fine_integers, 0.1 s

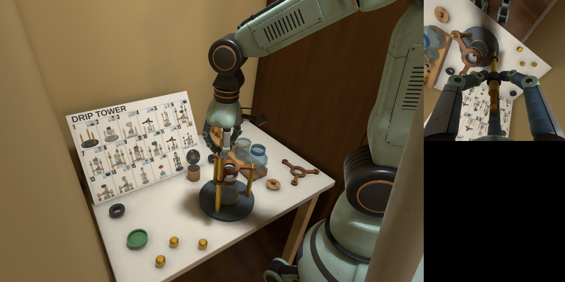R 307 81 261, 0 0 -100, 28 96 0, 20, tips 0 -19 147, 15 10 146, -14 9 146. Base. Camera 15 539 659, 48 -67 -56, -80 -60 4
30720,8077,26130,4400,31079,2,2010,0,-1931,14666,1486,956,14590,-1440,935,14596,0,0,0

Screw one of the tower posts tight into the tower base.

30615,8110,26130,11820,29171,14,513,0,-560,14046,148,-37,13797,-110,-144,13709,-9,2,0
